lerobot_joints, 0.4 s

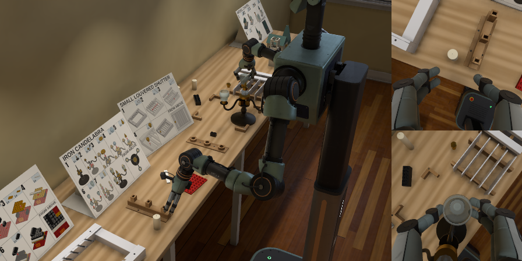R joints 26 40 59 24 -74 121, 554 -630 199, 23 -28 -93, -76 -65 1, 45, tips 0 -32 145, 12 31 147, -12 30 147. L joints -14 31 108 19 -75 119, 420 398 128, 31 14 -94, 32 -95 -4, 63, tips 0 41 145, 12 -39 147, -12 -39 146. Torso joints 871. Base. Camera -362 1670 1424, 39 -74 -54, -88 -47 0
{"right_j1.pos": 26.4, "right_j2.pos": 40.0, "right_j3.pos": 59.1, "right_j4.pos": 24.1, "right_j5.pos": -73.8, "right_j6.pos": 121.2, "right_grip.pos": 36, "right_thumb_x.pos": 0.0, "right_thumb_y.pos": -31.7, "right_thumb_z.pos": 145.3, "right_index_x.pos": 11.5, "right_index_y.pos": 31.1, "right_index_z.pos": 146.8, "right_middle_x.pos": -11.5, "right_middle_y.pos": 29.9, "right_middle_z.pos": 146.6, "left_j1.pos": -14.2, "left_j2.pos": 30.9, "left_j3.pos": 108.3, "left_j4.pos": 18.7, "left_j5.pos": -75.1, "left_j6.pos": 118.7, "left_grip.pos": 50, "left_thumb_x.pos": 0.0, "left_thumb_y.pos": 40.6, "left_thumb_z.pos": 145.4, "left_index_x.pos": 11.5, "left_index_y.pos": -39.3, "left_index_z.pos": 146.7, "left_middle_x.pos": -11.5, "left_middle_y.pos": -39.3, "left_middle_z.pos": 146.4, "t1.pos": 870.9, "forward.pos": 0.0, "left.pos": 0.0, "turn_left.pos": 0.0}

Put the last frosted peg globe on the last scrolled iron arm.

{"right_j1.pos": 26.4, "right_j2.pos": 40.0, "right_j3.pos": 59.0, "right_j4.pos": 24.1, "right_j5.pos": -73.8, "right_j6.pos": 121.2, "right_grip.pos": 41, "right_thumb_x.pos": 0.0, "right_thumb_y.pos": -35.9, "right_thumb_z.pos": 145.7, "right_index_x.pos": 11.5, "right_index_y.pos": 34.8, "right_index_z.pos": 147.0, "right_middle_x.pos": -11.5, "right_middle_y.pos": 34.6, "right_middle_z.pos": 146.8, "left_j1.pos": -14.2, "left_j2.pos": 30.9, "left_j3.pos": 108.3, "left_j4.pos": 18.6, "left_j5.pos": -75.1, "left_j6.pos": 118.7, "left_grip.pos": 50, "left_thumb_x.pos": 0.0, "left_thumb_y.pos": 40.8, "left_thumb_z.pos": 145.4, "left_index_x.pos": 11.5, "left_index_y.pos": -38.8, "left_index_z.pos": 146.7, "left_middle_x.pos": -11.5, "left_middle_y.pos": -39.7, "left_middle_z.pos": 146.4, "t1.pos": 870.9, "forward.pos": 0.0, "left.pos": 0.0, "turn_left.pos": 0.0}
